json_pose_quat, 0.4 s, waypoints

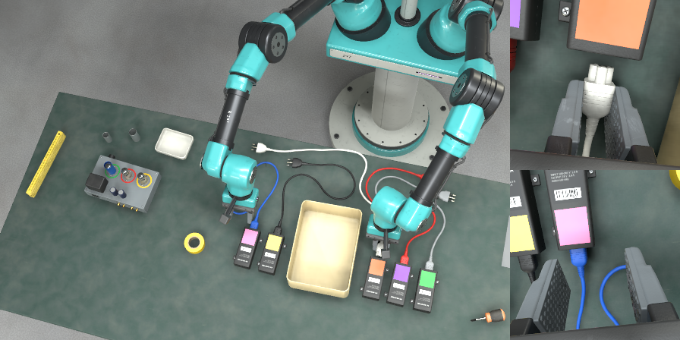R 857 -286 125, 36 0 -93, 9 -99 4, 50. L 797 124 21, 34 3 -94, 6 -100 -1, 22. Camera 1394 164 2053, -33 -22 -92, -32 94 -11
{"right": {"position": [0.857, -0.286, 0.125], "rotation": [0.009, 0.982, 0.049, 0.181], "gripper": 0.050}, "left": {"position": [0.797, 0.124, 0.021], "rotation": [0.009, -0.984, -0.029, -0.175], "gripper": 0.022}}

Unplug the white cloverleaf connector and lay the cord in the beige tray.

{"right": {"position": [0.850, -0.259, 0.111], "rotation": [-0.002, 0.984, 0.024, 0.179]}, "left": {"position": [0.782, 0.113, 0.088], "rotation": [0.002, -0.979, -0.034, -0.200], "gripper": 0.000}}
